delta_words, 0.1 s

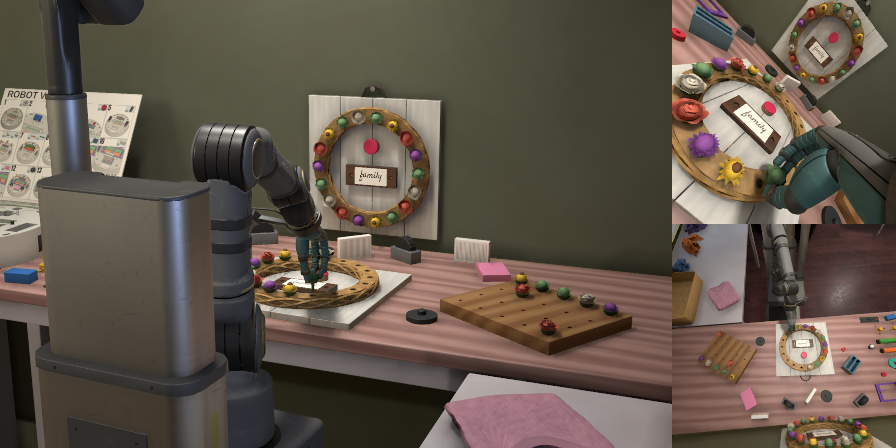R -45 523 1660, 0 100 0, 47 0 88, 21, tips 13 21 104, 19 55 105, 5 56 105. Base. Camera 1381, 0 25 97, 100 0 0

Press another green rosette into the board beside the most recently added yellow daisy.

R down 4 away 2 close 16t501520494i499490497m500491497 B500500500
